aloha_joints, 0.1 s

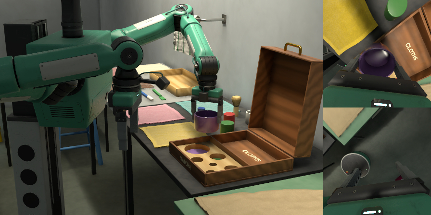R joints 40 107 -24 120 -71 97 -157, 364 -513 314, 0 0 -100, 0 -100 0, 110. L joints 112 38 -121 115 -81 67 -38, 514 166 138, 0 0 -100, 95 -32 0, 94. Torso joints 596. Base. Camera 620 -1576 732, -15 94 -30, 99 16 -1
[1.949, 0.666, -2.119, 2.006, -1.422, 1.171, -0.662, 0.85, 0.695, 1.859, -0.425, 2.101, -1.232, 1.702, -2.744, 1.00, 0.596, 0.000, 0.000, 0.000]

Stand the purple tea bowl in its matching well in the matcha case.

[1.921, 0.582, -2.112, 2.032, -1.451, 1.139, -0.469, 0.82, 0.696, 1.860, -0.428, 2.103, -1.232, 1.699, -2.744, 1.00, 0.597, 0.000, 0.000, 0.000]
